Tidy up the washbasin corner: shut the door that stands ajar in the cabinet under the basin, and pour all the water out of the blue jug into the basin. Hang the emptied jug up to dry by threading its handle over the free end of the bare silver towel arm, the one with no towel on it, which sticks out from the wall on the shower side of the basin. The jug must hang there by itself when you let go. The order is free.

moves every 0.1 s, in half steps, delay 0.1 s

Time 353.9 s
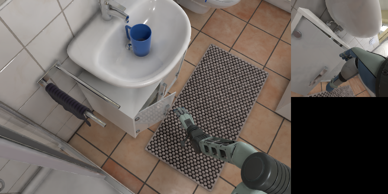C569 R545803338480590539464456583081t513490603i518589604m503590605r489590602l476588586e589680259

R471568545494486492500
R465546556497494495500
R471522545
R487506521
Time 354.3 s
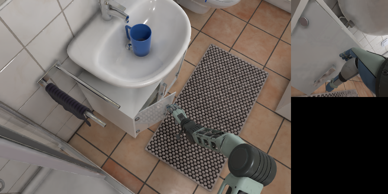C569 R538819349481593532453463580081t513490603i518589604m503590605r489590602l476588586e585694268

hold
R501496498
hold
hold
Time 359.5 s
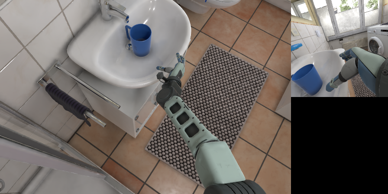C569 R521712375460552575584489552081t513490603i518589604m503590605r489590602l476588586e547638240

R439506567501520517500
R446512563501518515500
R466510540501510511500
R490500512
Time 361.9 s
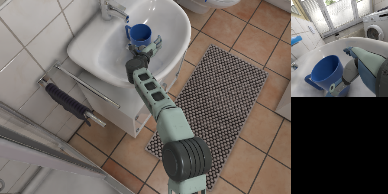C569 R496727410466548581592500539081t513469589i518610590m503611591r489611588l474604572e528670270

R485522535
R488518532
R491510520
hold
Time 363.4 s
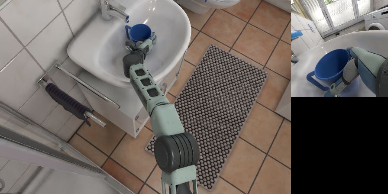C569 R493733418466547582593500538081t513474594i517603595m503602598r489603594l477591583e523683277

Rt500504503i500494504m500495504r500496503
Rt500504503i500494504m500495503r500496503l500498501
Rt500505503i500495503m500495503r500496503
Rt500505503i501500500m500494503r500495503l500501500
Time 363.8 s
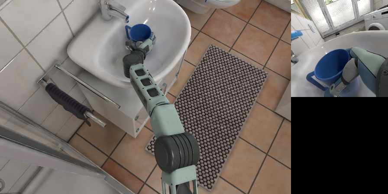C569 R493733418466547582593500538081t512478597i517598599m503597602r490599597l477585587e523683277

Rt500501500i500501499m500494503r500495503l500505497
Rt501505502i500496502m500498501r500493503l500504498
Rt501519505i499488504m500493500l500501499
Rt501534506i499480506m500489501l499499500
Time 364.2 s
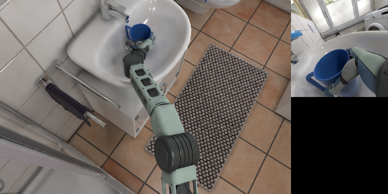C569 R493733418466547582593500538081t512482599i518597600m503594604r490592601l477587586e523683277

Rt501537504i499479505m500486501r500494502
Rt501537503i500477505m500484502l500502499
Rt500536502r500493502
hold
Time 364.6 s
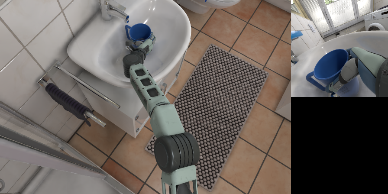C569 R493733418466547582593500538081t513488602i518594601m503593604r489591602l476588585e523683277

Rm500484502r500493502l500499500
hold
R502488492
R508472482499498502500t498534502i500476506m500482502r501491502l500501499
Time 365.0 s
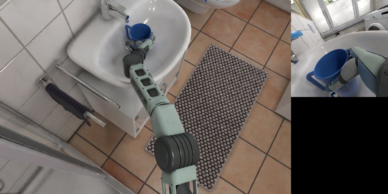C569 R493733418466547582592500538081t514489602i517595601m503594604r489591602l477587585e523683277

R515456467496494507500
R519448454493488515500
R510452451491482522500
R496464461488480524500
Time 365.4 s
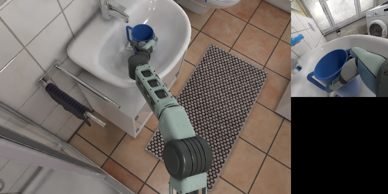C569 R495725411458547578590509544081t512488602i517595601m503593604r489591602l477588584e529672271

R482476471488478524500
R476482478488478524500
R475482479488480525500t498534502
R475484479488480525500
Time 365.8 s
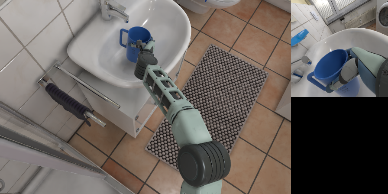C569 R491720404438544565579528555081t512488602i517595601m503593604r489591602l477589584e539665267

R473484479488478525500
R473484479488478525500
R474484481488478525500t500533502
R474484481488478524500
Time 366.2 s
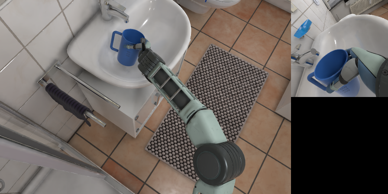C569 R485718400424538552565545562081t511488602i518595601m503594604r489591602l477589584e551669268

R474484481488478525500
R473486481488480525500
R480488483491484520500t501532502r500490502
hold
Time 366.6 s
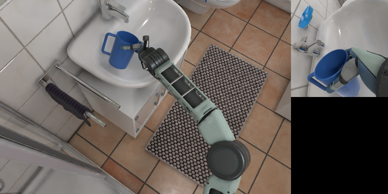C569 R477715396410526535543562565081t511488602i518595601m503594604r490591602l477589584e563680271

R499494496
hold
Rt502531502i500475505
R501496498499498502500
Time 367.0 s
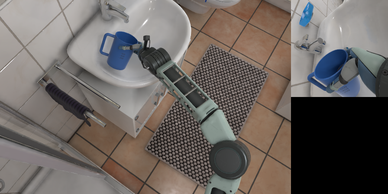C569 R477715395409524533541563566081t511488602i518595601m503594604r489591601l477589584e565683272

R500496500497500503500
R501500511487504508500
R497502522477508514500
R497506528472508514500
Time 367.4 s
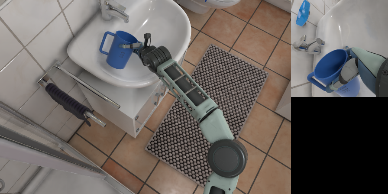C569 R477715396408523532539567563081t512488602i518595601m503594604r489591602l477589584e564685273

R495506528472508516500
R498506527471508518500t500530502m500481502
R498506527472508516500
R497506528472510516500
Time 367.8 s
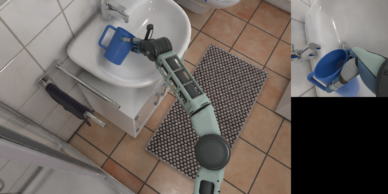C569 R476717404408519534533585542081t512488602i518595601m503594604r489591602l477589584e555694279

R497506524474510517500
R500504515481506515500
R500502506488502511500
R504500501493502510500
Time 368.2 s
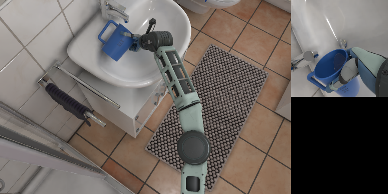C569 R475719409408516536526593526081t513488602i518595601m503594604r489591602l477589584e542702283

R502502501493502510500t499530502r501489503
R503498499493502508500
hold
R503496499
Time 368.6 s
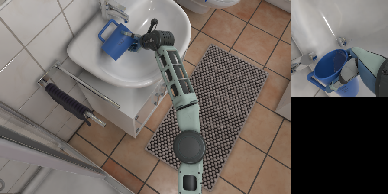C569 R475720409407512536520596520081t513488602i518595601m503593604r490591602l477589584e539705284

R503496499499500504500r501488503
hold
R501498498499500504500
R501498498
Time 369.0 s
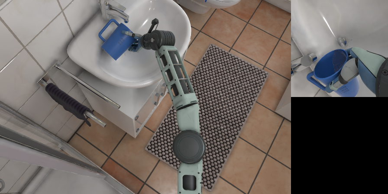C569 R476720409407511536519596519081t513488602i518595601m503593604r490591602l477589584e538706284

R501498498497502503500
hold
hold
R501496496499500504500
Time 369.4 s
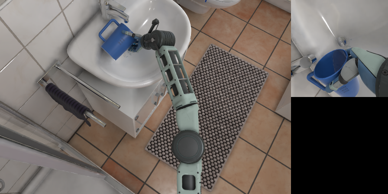C569 R476720410407510536518597518081t513488602i518595601m503593604r490591602l477589584e537707285

hold
R503498499497500503500
Rt498530502i500474505m501480502r500487503
R499498496499500504500
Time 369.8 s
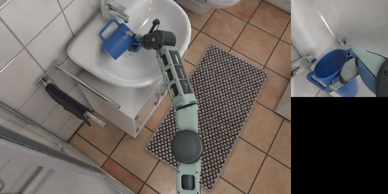C569 R476721410407509536516597516081t513488602i518595601m503593604r490591602l477589584e537707285

R501498496
R503498497499502504500
R501498496
R503498497
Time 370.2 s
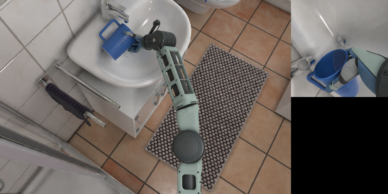C569 R476721410407508537514598516081t513488602i518594601m504593604r490591602l477589584e538708285

R501500498497500503500
R503500499
hold
R503498497499502504500
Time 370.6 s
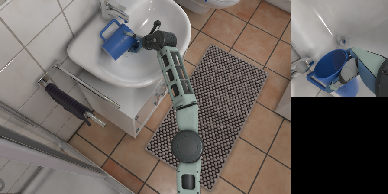C569 R477722410407507537513598514081t513488602i518594601m504593604r490590602l477589584e537709285

R501500496
R503500497
R501498496497500501500
R503498497497500503500
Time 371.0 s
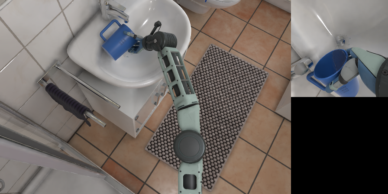C569 R477723410407506537512598513081t513488602i518594601m504593604r490590602l477589584e539709285

R501498496499500504500
R503500497499500504500
hold
R501498498499500502500
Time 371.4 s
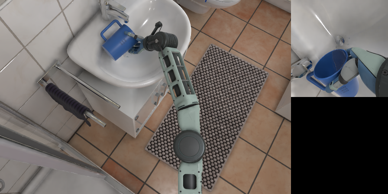C569 R477724410407505537510599512081t513488602i518594601m504593604r490590602l477589584e539710285

R503498497499502504500
R503500497
R503498497497500503500
R499500496497500503500
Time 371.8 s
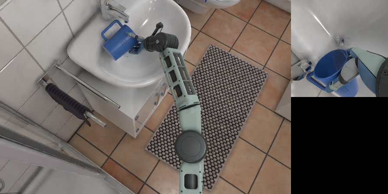C569 R478724410408504538508599511081t513488602i518594601m504593604r490590602l477589584e540710285

R501500496499500504500
R505498497499500504500
R501500498
R501500498499502504500
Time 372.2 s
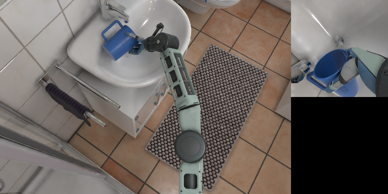C569 R478725410407502538506599509081t513488602i518594601m504593604r490590602l477589584e540711285

R503500497497502503500
R505500497
R501500496499500504500
R501500496499500504500
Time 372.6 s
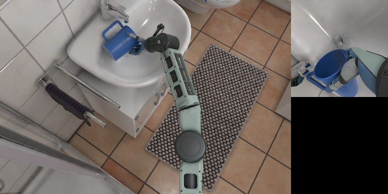C569 R478726410408502539505600508081t513488602i518594601m504593604r490590602l477589584e540712285

R501498496499500504500
R497496497497500503500
R501498498
R499498497499500504500
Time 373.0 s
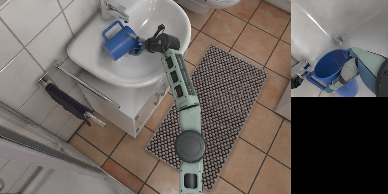C569 R478726410408500539502600506081t513488602i518594601m504593604r490590602l477589584e540713286

R503498497499502504500
R501498496499502504500
R501496496499500504500
R499496497497500503500
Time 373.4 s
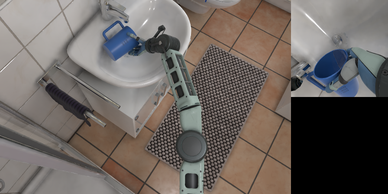C569 R478727410408498539500600505081t513488602i518594601m504593604r490590602l477589584e541713286

R499496497497500503500
R499498497499502504500
R501498496499502504500
R501498496499500504500
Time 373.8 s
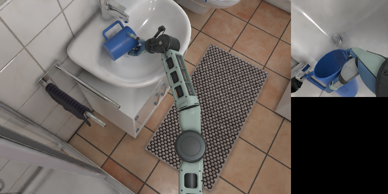C569 R478727410409497540498600503081t513488602i518594601m504593604r490590602l477589584e540714286

R497498495497500503500m499481502r501488502
R499500497496502505500
hold
R501500498499500504500
